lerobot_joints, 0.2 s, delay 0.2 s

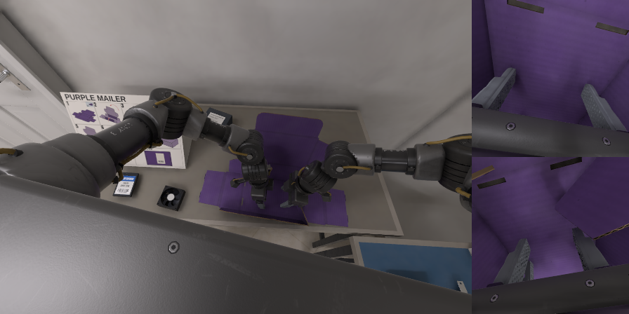R joints 69 24 -114 103 -46 -20 66, 395 -103 838, -2 27 -96, -100 -8 0, 59. L joints 64 5 -110 88 -52 -24 81, 395 -26 817, 2 -24 -97, 100 7 0, 91. Torso joints 871. Base. Camera 114 18 1551, 49 12 -86, 24 -97 0
{"right_j1.pos": 69.1, "right_j2.pos": 24.5, "right_j3.pos": -114.2, "right_j4.pos": 103.3, "right_j5.pos": -45.7, "right_j6.pos": -20.1, "right_j7.pos": 65.8, "right_grip.pos": 54, "left_j1.pos": 64.0, "left_j2.pos": 4.6, "left_j3.pos": -109.9, "left_j4.pos": 88.5, "left_j5.pos": -51.8, "left_j6.pos": -23.9, "left_j7.pos": 80.9, "left_grip.pos": 83, "t1.pos": 871.3, "forward.pos": 0.0, "left.pos": 0.0, "turn_left.pos": 0.0}

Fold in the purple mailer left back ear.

{"right_j1.pos": 67.7, "right_j2.pos": 21.6, "right_j3.pos": -115.8, "right_j4.pos": 97.8, "right_j5.pos": -44.5, "right_j6.pos": -19.1, "right_j7.pos": 64.3, "right_grip.pos": 82, "left_j1.pos": 63.4, "left_j2.pos": 4.5, "left_j3.pos": -110.3, "left_j4.pos": 87.4, "left_j5.pos": -51.0, "left_j6.pos": -23.9, "left_j7.pos": 79.9, "left_grip.pos": 83, "t1.pos": 869.7, "forward.pos": 0.1, "left.pos": 0.0, "turn_left.pos": 0.0}
